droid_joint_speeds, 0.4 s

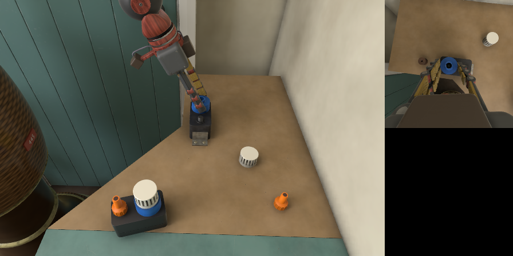R joints -4 16 41 96 -1 3 1, 645 44 82, 41 3 -91, 7 -100 0, 48. Torso joints 268. Camera 592 -479 498, 5 71 -71, 100 -7 0

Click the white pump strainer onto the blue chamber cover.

[0.00, 0.00, 0.00, 0.00, 0.01, 0.00, -0.01, 0.54, 0.000]
